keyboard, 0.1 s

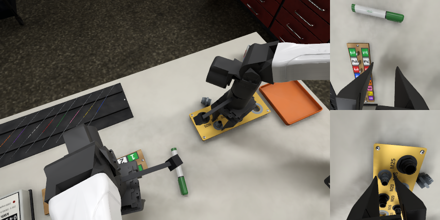R 153 578 259, 0 100 0, -64 0 77, 36. L -72 511 62, 1 100 1, 20 0 -98, 51. Camera 612, -2 88 47, 100 3 0

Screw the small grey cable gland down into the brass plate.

R> d1 s1 q2
